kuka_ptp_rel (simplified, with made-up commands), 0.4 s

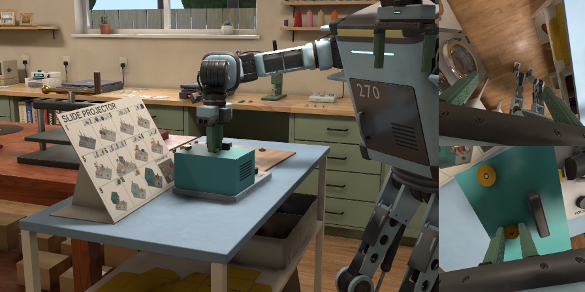R joints 98 32 -80 88 80 -93 -67, 541 -172 942, 0 1 -100, -86 -51 0, 24. L joints 143 68 -86 123 -59 111 -110, 333 313 1198, 0 0 -100, 15 -99 0, 110. Torso joints 459. Base. Camera 1175 1206 1282, -42 -88 -22, -90 43 0

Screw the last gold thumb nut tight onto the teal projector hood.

R: PTP_REL {A1 -2.46, A2 -0.34, A3 3.30, A4 0.04, A5 -2.21, A6 -1.78, A7 44.54}
R: GRIP(0.0)
L: PTP_REL {A1 -0.19, A2 0.04, A3 -0.11, A4 0.07, A5 -0.12, A6 -0.12, A7 -0.05}
SET_torso({t1 0.8})
